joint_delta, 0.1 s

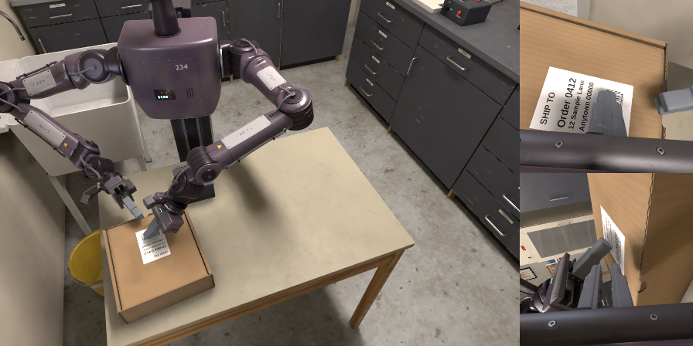R joints 27 78 -77 130 24 -8 147, 458 -128 912, 76 60 -23, -23 -8 -97, 10. L joints 91 26 -104 96 -34 3 98, 520 -93 901, 18 -64 -75, -90 -41 13, 0. Torso joints 682. Base. Camera 1094 166 1759, -67 7 -74, 11 99 0

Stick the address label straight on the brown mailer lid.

L495501505531497472514500 B500500500
